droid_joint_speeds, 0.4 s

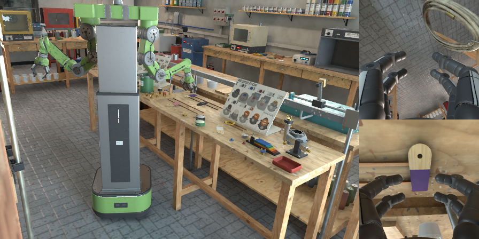R joints 52 -8 34 80 145 110 61, 361 -557 873, 17 -21 -96, 85 52 4, 51, tips 18 -33 132, 18 33 132, -18 34 133, -18 -33 133. L joints 72 -14 53 90 57 -144 -101, 214 609 1020, 10 29 -95, -8 95 29, 44, tips 18 30 146, 18 -30 146, -18 -30 147, -18 30 146. Torso joints 780. Base. Camera -2076 -183 1574, 92 -11 -37, -10 -99 5

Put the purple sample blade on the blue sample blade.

[0.00, 0.71, -0.17, -0.85, -0.21, 0.38, -0.16, 0.60, 0.000, 0.000, 0.000, 0.000, 0.000, 0.000, 0.000, 0.000, 0.000, 0.000, 0.000, 0.000, 0.00, 0.00, 0.00, 0.00, 0.00, 0.00, 0.00, 0.65, 0.000, 0.000, 0.000, 0.000, 0.000, 0.000, 0.000, 0.000, 0.000, 0.000, 0.000, 0.000, 0.000, 0.000, 0.000, 0.000]
